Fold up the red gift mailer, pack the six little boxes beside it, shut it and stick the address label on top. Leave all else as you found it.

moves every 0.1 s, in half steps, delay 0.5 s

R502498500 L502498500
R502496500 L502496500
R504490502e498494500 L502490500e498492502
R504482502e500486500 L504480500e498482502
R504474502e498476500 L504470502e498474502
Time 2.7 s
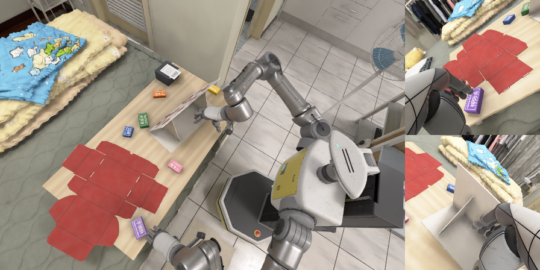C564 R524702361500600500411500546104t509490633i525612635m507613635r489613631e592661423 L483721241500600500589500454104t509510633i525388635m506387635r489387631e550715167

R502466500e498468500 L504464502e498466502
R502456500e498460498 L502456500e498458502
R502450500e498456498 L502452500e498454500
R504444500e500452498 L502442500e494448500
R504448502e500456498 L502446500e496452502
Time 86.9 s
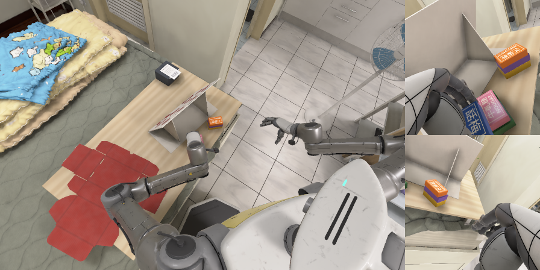C564 R611721363487599499452495588104t509490633i525611635m506613635r489613631e698628308 L516733354510599504524502403055t512490634i525418635m506418635r489418631e443691277

Lt501483498
Lt501483498
L498502500t501483499
Lt501483499
Lt501483499
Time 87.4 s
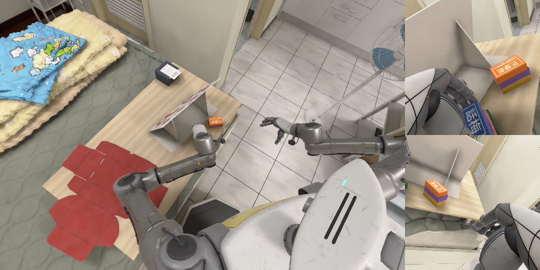C564 R610720363487599499452495588104t509490633i525611635m506613635r489613631e698628308 L520733360510599506526503403055t512490634i525418635m506418635r489418631e448691282

Lt501483499
Lt501483499
L498500498t501483499
L498514494500502500500t501483499
L498530490500504500500t501483499
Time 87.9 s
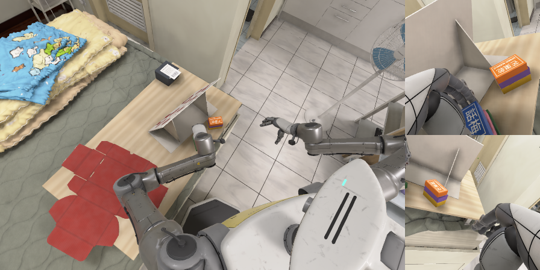C564 R611720363487599499452495588104t509490633i525611635m506613635r489613631e698628308 L520734360510599506526503403055t512490634i525418635m506418635r489418631e448691282

L498536490t501483499
L500532494t501483499
L500520496t501483499
Lt501483499
Lt501483499
Lt501483499
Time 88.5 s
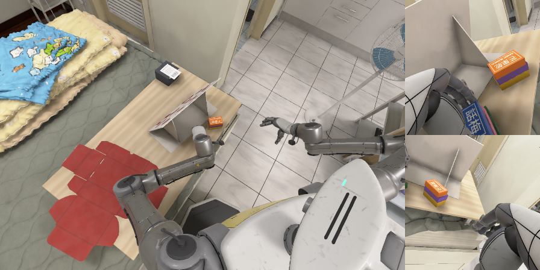C564 R611720363487599499452495588104t509490633i525611635m506613635r489613631e698628308 L520739359510599505524503403055t512490634i525418635m506418635r489418631e448693279

Lt501483499
Lt501483499e487472522
L500502498t501483499e472442545
Lt501483499e468424557
Lt501483499e474420559
L498502498t501483499i499508499e482418559
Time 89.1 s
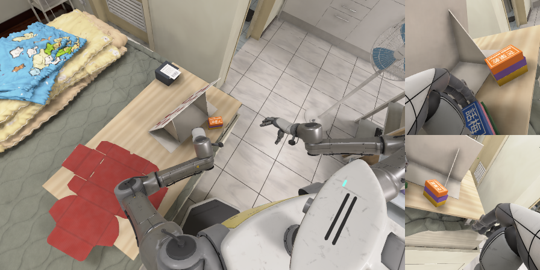C564 R611721363487599499452495588104t509490633i525611635m506613635r489613631e698628308 L520741359511599505524503403055t512490634i525418635m506418635r489418631e449694279

Lt501483499e488416560
Lt500490499i499505499m500503499r500501500e494426550
L496500498t500498500i500501500m500501500
Lt500501500i500499500m500499500r500499500
L498498496
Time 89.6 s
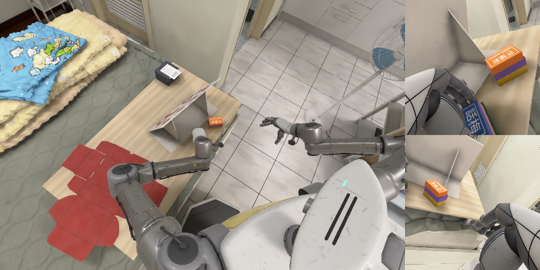C564 R611721363487599499452495588104t509490633i525611635m506613635r489613631e698628308 L520741359510599506524503403055t512490634i525418635m506418635r489418631e442677292

L498476496t500501500i500499500m500499500r500498500
L496426494i500499500m500499500r500498500e484454513
L487392480500504500500t499504500i500496500m500496500r500496500e466428511
L468396445500510500500t499506500i500489500m500490500r500490500e441428482
R484488493500498500500 L449420414498516500500t499506500i500488500m500488500r500488500e422440449
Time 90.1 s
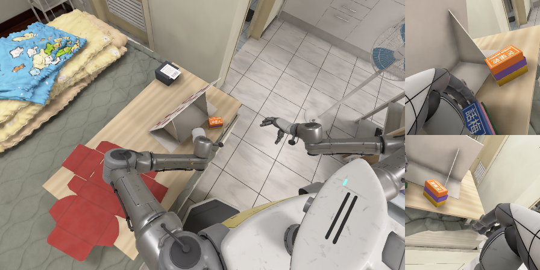C564 R611721363487599499452495588104t509490633i525611635m506613635r489613631e698628308 L520741359510599505524503403059t512492634i525417635m506417636r489417631e442667298

R444464488500492498500 L436438396498520500500t500502500e413444425
R410446485500486498500 L428446391500520500500t500499500e411442409
R396436484500484496500 L420448397500522500500t500498500e414424397
R408444487500486498500e466518561 L427454415502520502500t500497500e433378426
R436460490500490498500e468492555 L446466446502514502500e471342483
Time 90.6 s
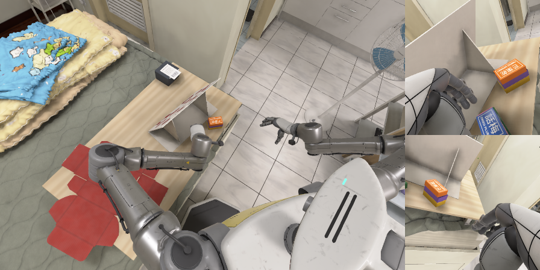C564 R610720363487599498452495587104t509490633i525611635m506613635r489613631e698628309 L514720349511599505518503402074t511497634i525407636m506408636r489407632e430653294

R460476493500492500500e470464553 L463476471500508502500e498354510
R474482495e464438553 L469482481498506502500e504382506
R474482495500496500500e460432551 L471484481498506500500e506408498
R472478495500496500500e460434547 L469482481500506500500e502424488
R472480493498496500500e460444543 L467482481500506500500e501438478
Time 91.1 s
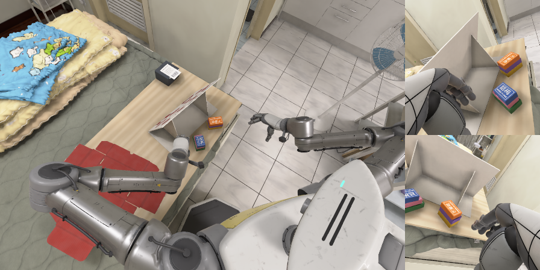C564 R588707360489599497442496581104t509490633i525611635m506613635r489613631e691631321 L497709328511599506502506400076t511495634i525404635m506404636r489403631e412629276

R472480493498496498500e459450539 L467482481500506502500e497450472
R462474491498494498500e444440548 L457476480502508502500e484460441
R448466490498492498500e426426557 L441470480504510502500e468476397
R436460490500490498500e414418559 L427464479506512502500e461488365
R424454487500488498500e400414557 L411458475508514502500e470492337
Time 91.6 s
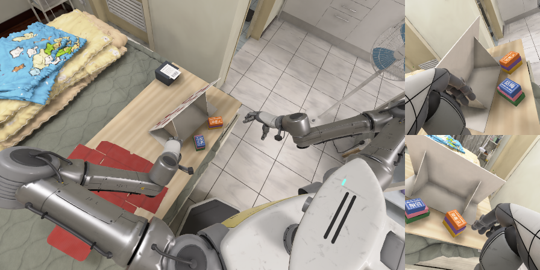C564 R581703360489599497439496579104t509490633i525611635m506613635r489613631e682615333 L489704323510599506496507400075t511495634i525404635m506404636r489403631e412607274

R410444485500486498500e388410550 L393448472510516504500e484484319
R402438485500484496500e384416542 L383442470510518504500e502482316
R399436482500484496500e389424530 L381440470510520504500e518486335
R414444485500486498500e405438517 L397446476510516504500e522490373
R436458490500490500500 L423460483508512504500
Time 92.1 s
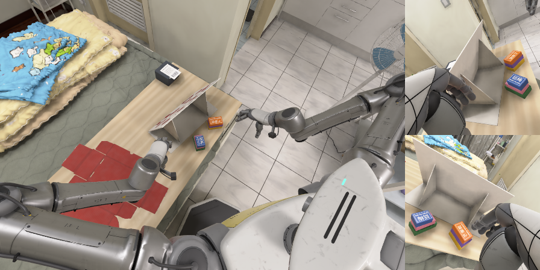C564 R568695358491599495433497574104t509490633i525611635m506613635r489613631e664598346 L473697319509599509487511401075t511495634i525404635m506404636r489403631e405601246

R452468494500492500500 L444468488506510504500
R458472497500492500500 L450472488506508504500
R462474495500494500500 L456474486504508504500
R476482493 L474484487
hold
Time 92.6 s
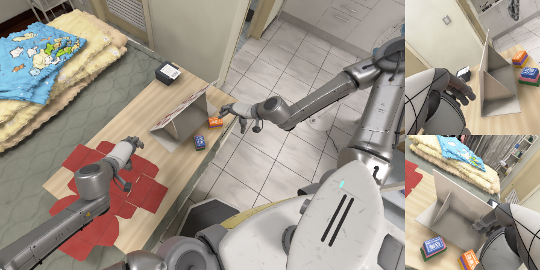C564 R545681354494600494425500566104t509490633i525611635m506613635r489613631e639580353 L445684313507598517472518406075t511495634i525404635m506404636r489403631e409598209

hold
R506500500 L504498500
hold
hold
L504498496
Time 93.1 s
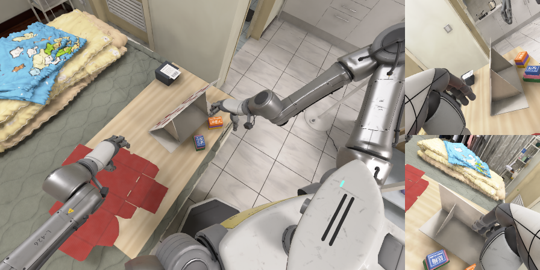C564 R537676353495600493422500563104t509490633i525611635m506613635r489613631e631574353 L436679311507598520467521408075t511495634i525404635m506404636r489403631e411599199

R504500498
hold
hold
hold
hold
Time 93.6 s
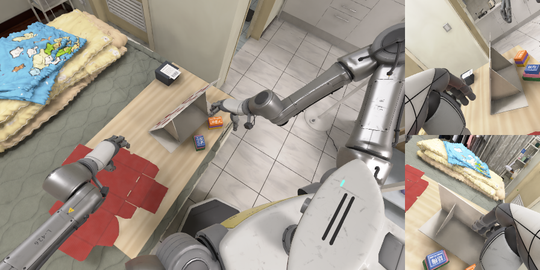C564 R537676353495600493422500563104t509490633i525611635m506613635r489613631e631574353 L437679311506598519467520408075t511495634i525404635m506404636r489403631e411599200

B498502501
B494508502
B488517503
B482526505
B476534507
B471541509
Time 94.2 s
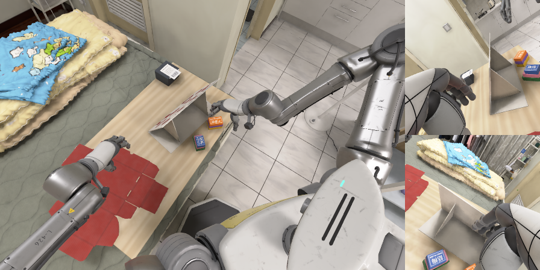C564 R537676353495600493422500563104t509490633i525611635m506613635r489613631e631575353 L437679311506598519467520408075t511495634i525404635m506404636r489403631e411599199

B467547510
L500498498 B464551511
B461555512
R502498498 B459558512
B458559512
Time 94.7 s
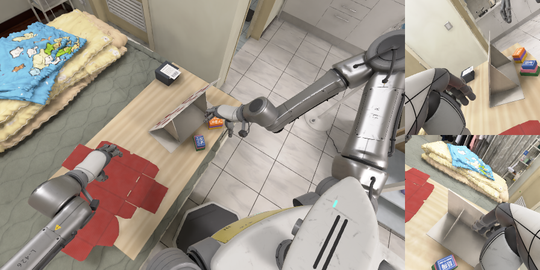C564 R527676341494600493421500562104t509490633i525611635m506613635r489613631e619575340 L428679297506598519468520407075t511495634i525404635m506404636r489403631e402599181

B458558512
B459556513
B461554512
B465550511
B469544509
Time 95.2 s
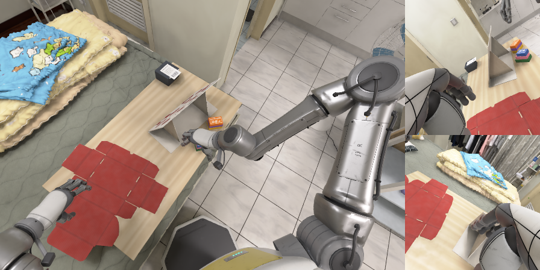C564 R504676312495600493419500558104t509490633i525611635m506613635r489613631e595574314 L406679264505598519472520406075t511495634i525404635m506404636r489403631e385599147

L504498502 B474537508
B479529506
B485521504
B491513503
hold
